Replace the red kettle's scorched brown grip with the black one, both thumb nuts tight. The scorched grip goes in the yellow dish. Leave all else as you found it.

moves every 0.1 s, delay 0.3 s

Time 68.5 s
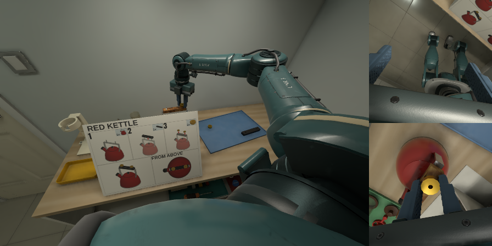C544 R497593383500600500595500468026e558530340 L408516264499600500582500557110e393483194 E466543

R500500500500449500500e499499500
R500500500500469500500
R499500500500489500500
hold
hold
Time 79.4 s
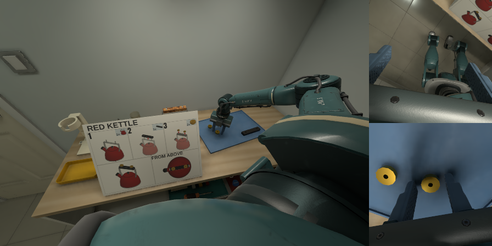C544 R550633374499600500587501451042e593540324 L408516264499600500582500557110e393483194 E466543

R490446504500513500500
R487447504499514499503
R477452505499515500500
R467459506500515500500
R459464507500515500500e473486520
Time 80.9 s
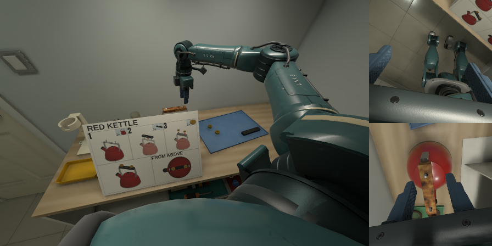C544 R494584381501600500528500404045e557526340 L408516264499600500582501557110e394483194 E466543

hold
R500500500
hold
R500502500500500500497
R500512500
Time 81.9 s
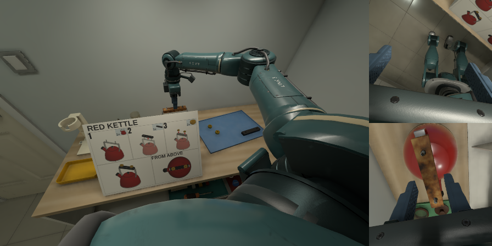C544 R487593381500600500522500402040e551530341 L408516264499600500582500557110e393483194 E466543

R500506500
R500503500
R500501500
R500500500500500500477
R500500500
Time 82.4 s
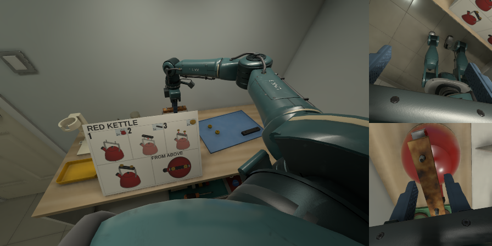C544 R487598381500600500522500402040e550532341 L408516264499600500582500557110e393483194 E466543

hold
hold
hold
hold
R500500500500500500492
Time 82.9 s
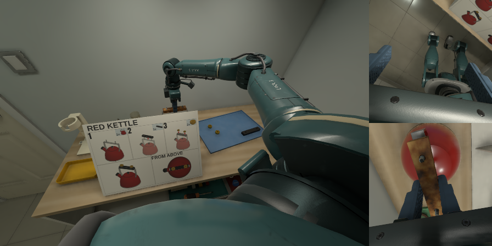C544 R487598381500600500522500402023e550532341 L408516264499600500582500557110e393483194 E466543

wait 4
R500497500
R500493500e501493499
R500488500
R499483499
R499477499
R498471498
R492464492
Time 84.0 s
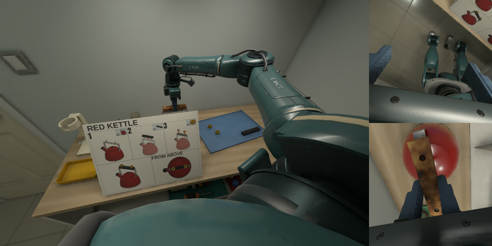C544 R487593381500600500522500402023e550529341 L408516264499600500582500557110e393483194 E466543

R486458487
R482456484
R481457483
R485466487
R491478492
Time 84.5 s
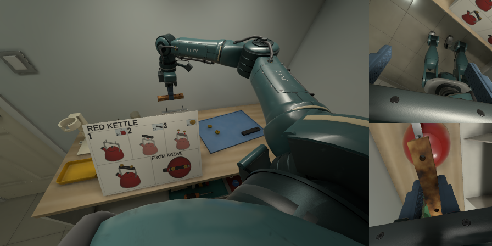C544 R481572376500600501522501402023e548521340 L408516264499600500582500557110e393483194 E466543

R496490496
hold
hold
hold
hold
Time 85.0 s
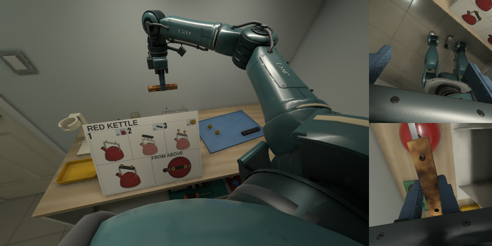C544 R476562372500600500522500402023e544516339 L408516264499600500582500557110e393483194 E466543

B500503500
B500506500
B501509500
B501511500
B501514500
B501517500
B501519500
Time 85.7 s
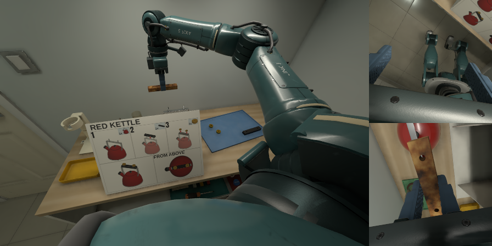C544 R477562372500600500522500402023e544516339 L408516264499600500582500557110e393483194 E466543

B502522500
B502524500
B502526500
B502529500
B502531500
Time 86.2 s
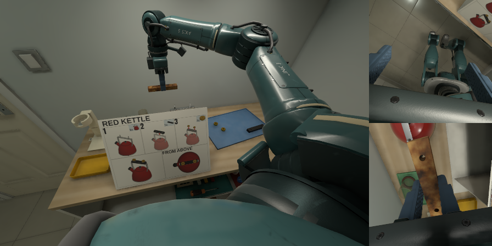C544 R476562372500600500522500402023e544516339 L408516264499600500582501557110e393483194 E466543

B502532500
B502533500
B502534499
B503536499
B503537500
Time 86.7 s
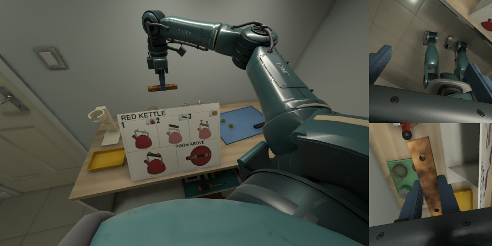C544 R477562372500600500522500402023e544516339 L408516264499600500582500557110e393483194 E466543

B503538500
B502539500
B502539500
B503538500
B503538500
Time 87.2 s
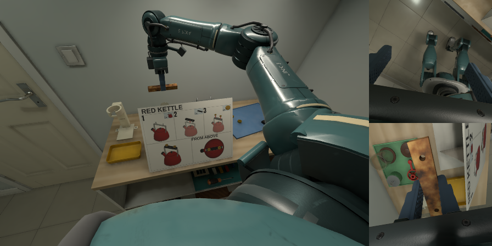C544 R477562372500600500522500402023e544516339 L408516264499600500582500557110e393483194 E466543

B503539500
B502538500
B502537500
B503536500
B503535500
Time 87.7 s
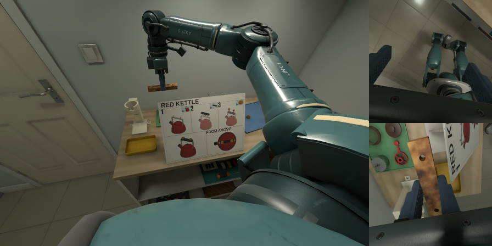C544 R477562372500600500522500402023e544516339 L408516264500600500582500557110e394483194 E466543

B502534500
B502532500
B502530500
B502528500
B502526500
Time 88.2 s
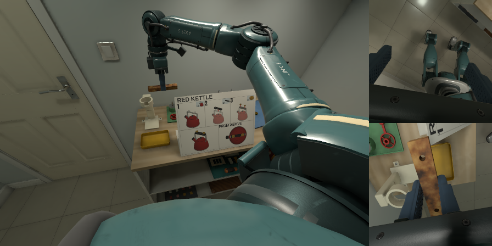C544 R477562372500600500522500402023e544516339 L408516264500600500582500557110e394483194 E466543

B502524500
B501522500
B501519499
B501517499
B501514500
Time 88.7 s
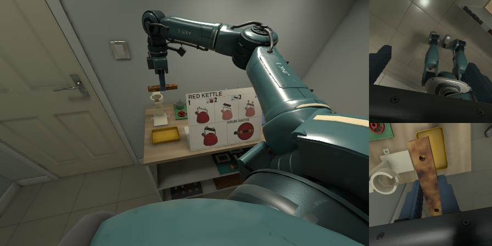C544 R477562372500600500522500402023e544516339 L408516264500600500582500557110e394483194 E466543

B501512500
B501509500
B501506500
hold
hold
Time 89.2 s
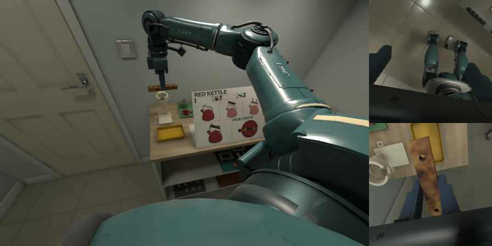C544 R477562372500600500522500402023e544516339 L408516264500600500582500557110e394483194 E466543

R501501500
R501509500
R501519500
R501534501
R502547501
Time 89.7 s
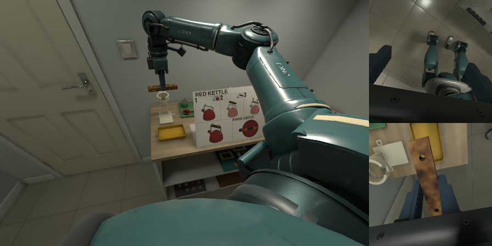C544 R477563372500600500522500402023e544517339 L408516264499600500582500557110e393483194 E466543

R503553501
R503553501
R503553501500501501500
R503554500
R503553500e498519501
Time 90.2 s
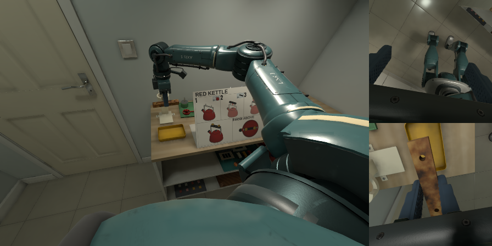C544 R478588372500600500522500402023e546528341 L408516264499600500582500557110e393483194 E466543

R502552501
R502548501
R501542500
R500529500
R501518500
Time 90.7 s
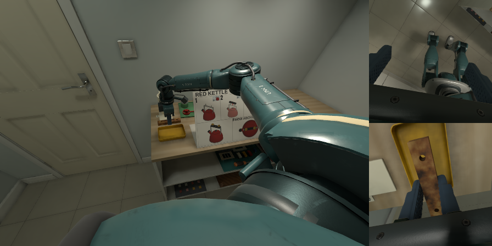C544 R480618372500600500521500402023e545540342 L408516264499600500582500557110e393483194 E466543

R500508500
hold
hold
hold
hold
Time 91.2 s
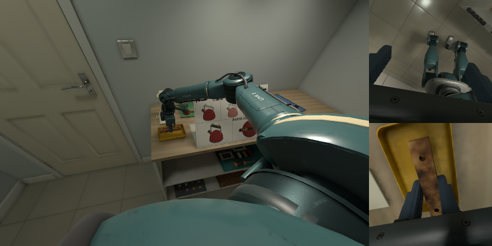C544 R480627372500600500521500402023e543545341 L408516264499600500582500557110e393483194 E466543

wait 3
R499503500
R499507500
R500513500
R501517500500501499500
R500515500
R499510500
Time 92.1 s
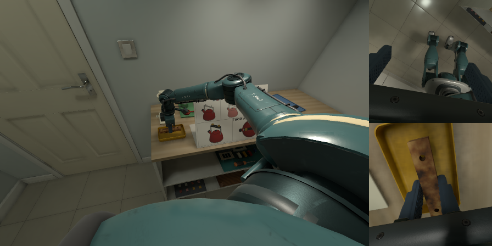C544 R480630372500600500521500402023e542546341 L408516264499600500582500557110e393483194 E466543

R500505500
hold
hold
hold
R500502500
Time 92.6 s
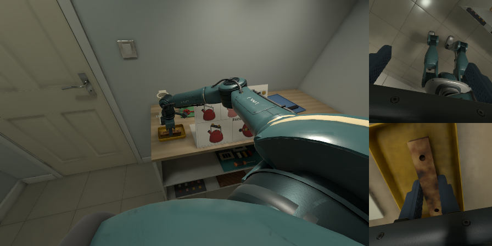C544 R480635372500600500520500402023e540549341 L408516264499600500582500557110e393483194 E466543

R500504500
R500505500
R500505500
R500505500
R500505500
R500500500
hold
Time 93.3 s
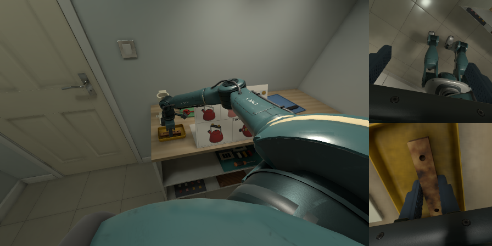C544 R480637372501600500520500402023e540550340 L408516264499600500582500557110e393483194 E466543

hold
hold
hold
hold
R500500500500500500509
R500500500500500500511
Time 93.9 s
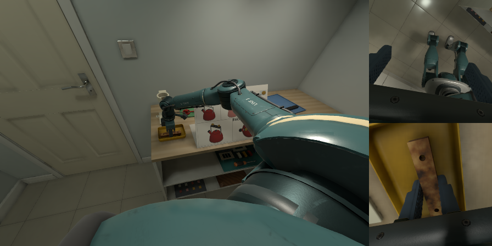C544 R480637372500600500520500402023e540550340 L408516264499600500582500557110e393483194 E466543

R500498500
R500493500500500501504
R500483500
R500472500
R500460500
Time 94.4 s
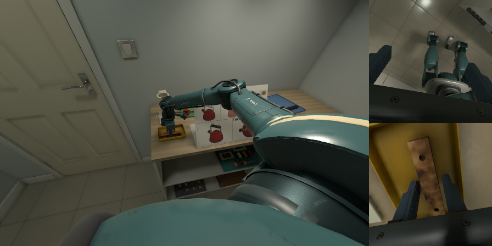C544 R480636372500600500520500402036e541550340 L408516264499600500582500557110e393483194 E466543

R500452499500500500503
R500446499
R501443500
R500443500
R500444499499500499504
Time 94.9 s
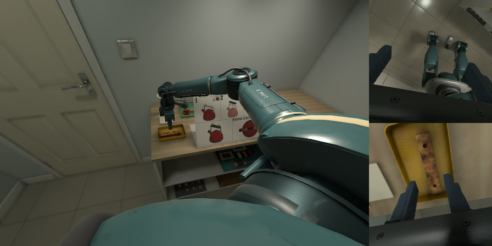C544 R479613372499600501520501402039e546539342 L408516264499600500582500557110e393483194 E466543

R500442500e499472498
R500443500
R500443499
R501447499500500500503
R500460500
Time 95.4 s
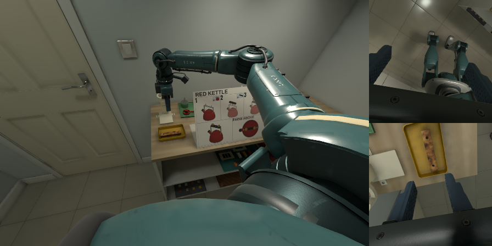C544 R479581372500600500520500402043e548525341 L408516264499600500582500557110e393483194 E466543

R500475500
R500488500
hold
hold
hold
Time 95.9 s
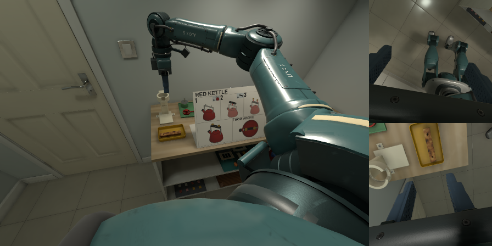C544 R480562372499600500520500402046e547517339 L408516264499600500582500557110e393483194 E466543

hold
hold
R500501501
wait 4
B500497500
B500494500
B499491500
B499489500
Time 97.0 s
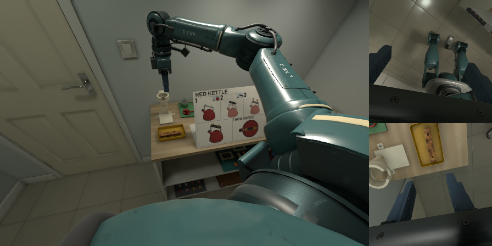C544 R480562372500600500520500402046e547518340 L408516264499600500582500557110e394483194 E466543

B499486500
B499484500
B498481500
B498478499
B498476499
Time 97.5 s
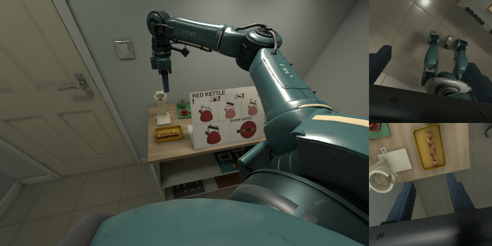C544 R480562372500600500520500402046e548518340 L408516264500600500582500557110e394483195 E466543

B498474500
B498472500
B498470500
B498468500
B498467500
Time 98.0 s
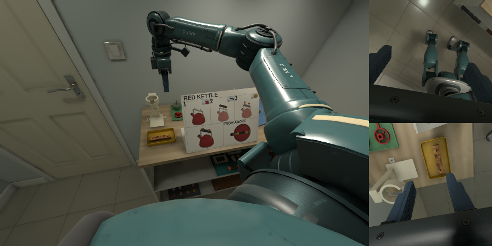C544 R480562372500600500520500402046e548518340 L408516264500600500582500557110e395483195 E466543

B498466499
B497464499
B497462500
B497462500
B497462500
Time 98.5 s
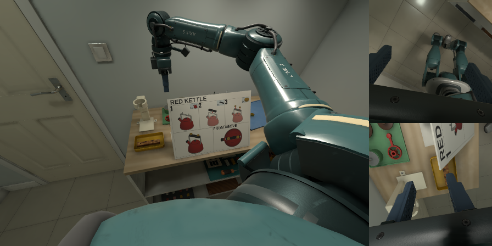C544 R480562372500600500520500402046e549518340 L408516264500600500582500557110e395483195 E466543

B497462499
B497462499
B497461500
B497461500
B498462500
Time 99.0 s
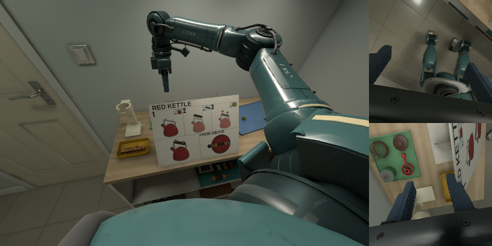C544 R480562372499600500520500402046e549518340 L408516264499600500582500557110e395483195 E466543

B498463499
B497464499
B497465500
B497466500
B498468500
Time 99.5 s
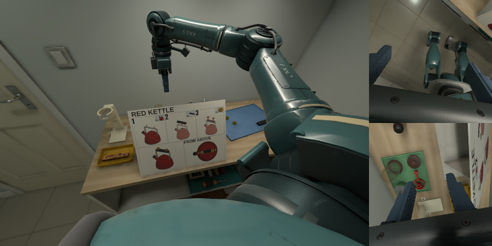C544 R480562372499600500520500402046e549518340 L408516264499600500582500557110e395483195 E466543

B498469500
B498471500
B498473499
B498475499
B498478500
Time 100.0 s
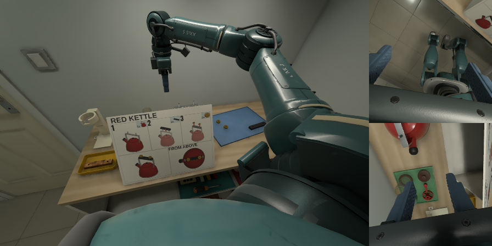C544 R480562372499600500520500402046e548518340 L408516264499600500582501557110e395483195 E466543

B499480500
B499482500
B499485500
B499488500
B499491500
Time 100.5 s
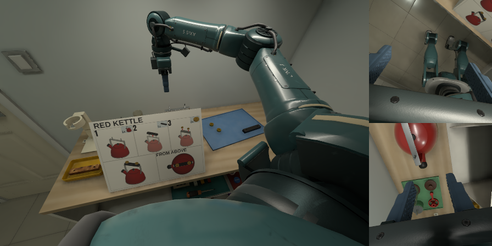C544 R480562372499600500520500402046e548518340 L408516264499600500582500557110e394483195 E466543

B499494500
B500496500
hold
hold
hold
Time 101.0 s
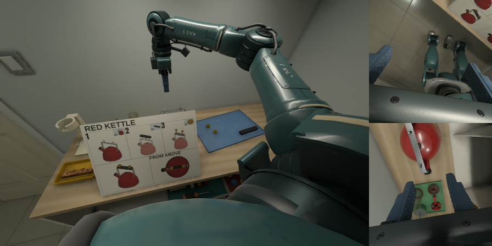C544 R480562372499600500520500402046e547518339 L408516264499600500582501557110e393483194 E466543

hold
hold
R509503502
R520506503
R535511506500499500500
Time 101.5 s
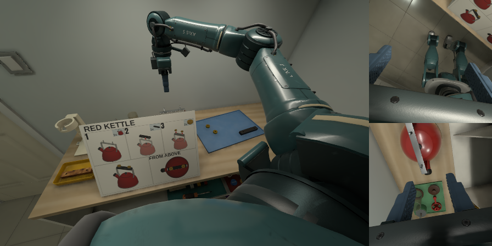C544 R480562372500600500520500402046e547518339 L408516264499600500582500557110e393483194 E466543

R547515509500498500500
R553517510500498500500
R554517509500498500500
R554517509
R555518510500498499500
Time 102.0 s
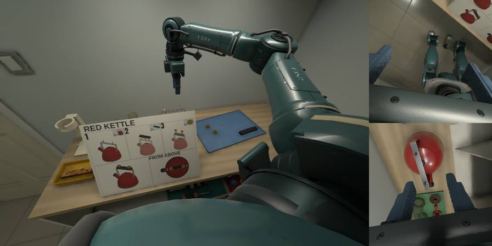C544 R497568375499600500522500402046e565522337 L408516264500600500582500557110e393483194 E466543

R554519508
R554520506500499500500
R552523503500498500500
R550526500
R549528498500498499500
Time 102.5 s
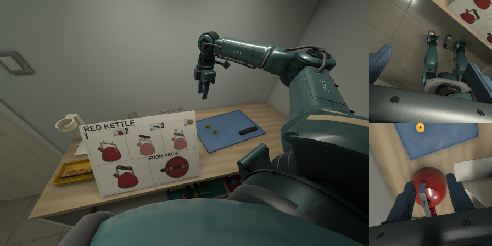C544 R527578380500600500525500403046e586530329 L408516264500600500582500557110e393483194 E466543

R550529498
R549528497500499500500
R550528497500498500500
R549528498500498500500
R549528498500498500500
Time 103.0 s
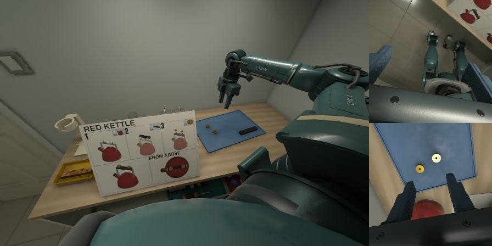C544 R555593379500600500528500404046e601536317 L408516264500600500582500557110e393483194 E466543

R548529498
R547531498500499500500
R543535499500498500500
R537537501
R527530502
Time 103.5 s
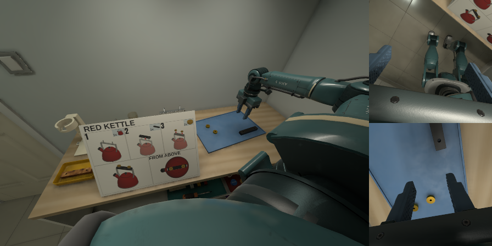C544 R583609378500600500532500405046e608538308 L408516264500600500582500557110e393483194 E466543

R516519501501499499500
R508509500
R502502500500500500500
hold
hold
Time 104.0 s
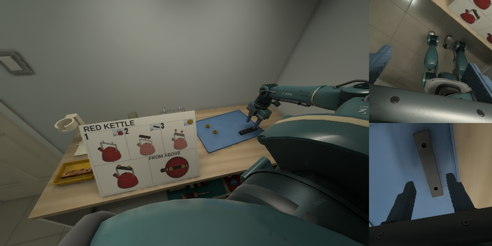C544 R599624378500600500534500406046e607538309 L408516264499600500582500557110e393483194 E466543

hold
hold
R499499500
hold
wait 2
R500513500500499500496
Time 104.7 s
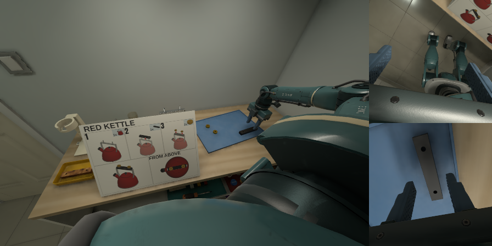C544 R599624378500600500534500406046e607538309 L408516264499600500582500557110e393483194 E466543

R500524501500499500494
R500524501500499500500
R500518500
R500512500
R500509500
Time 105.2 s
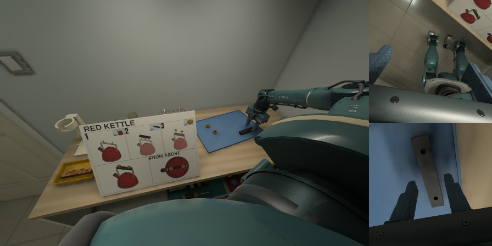C544 R598632378500600500535500406040e604540313 L408516264499600500582500557110e393483194 E466543

R500506500
R500504500
hold
hold
R500500500500500500477
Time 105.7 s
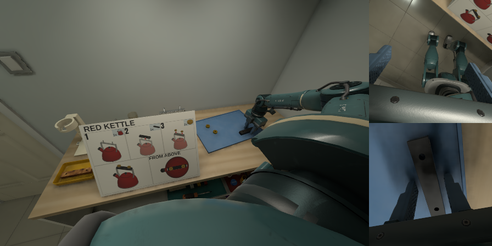C544 R599637378500600500535500406040e602541315 L408516264499600500582500557110e393483194 E466543

hold
hold
hold
hold
hold
R500500500500500500492
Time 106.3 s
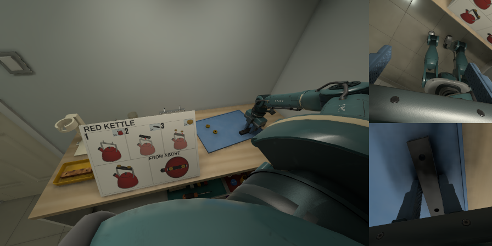C544 R599637378500600500535500406023e602541315 L408516264499600500582500557110e393483194 E466543

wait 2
R500494500
R500487500
R497478500
R492470500
R480466501
R468464503500501500500
